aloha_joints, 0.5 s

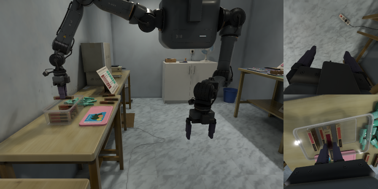R joints -25 117 -71 89 8 25 12, 99 -746 133, 0 0 -100, -100 0 0, 18. L joints 8 -6 -38 86 -1 -96 40, 390 -38 14, 0 0 -100, 0 -100 0, 94. Torso joints 441. Base. Camera 1020 -326 408, -96 4 -29, 5 100 -1
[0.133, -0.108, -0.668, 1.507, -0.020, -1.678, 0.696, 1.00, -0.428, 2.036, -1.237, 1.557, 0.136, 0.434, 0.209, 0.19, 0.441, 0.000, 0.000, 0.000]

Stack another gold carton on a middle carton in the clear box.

[0.132, -0.108, -0.668, 1.507, -0.020, -1.678, 0.696, 1.00, -0.483, 1.880, -1.111, 1.445, 0.043, 0.398, 0.155, 0.13, 0.441, 0.000, 0.000, 0.000]
